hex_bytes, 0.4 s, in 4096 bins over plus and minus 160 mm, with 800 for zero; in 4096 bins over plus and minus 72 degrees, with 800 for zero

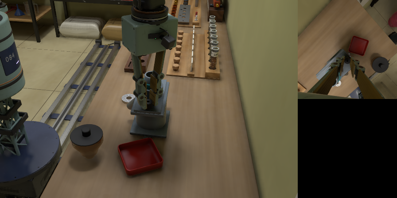R 4 480 693, 0 100 0, -87 0 -49, 24. Camera 637, 1 57 82, 100 -1 0

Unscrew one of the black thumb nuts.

8027FB7FE7FD7FF6F7CE1
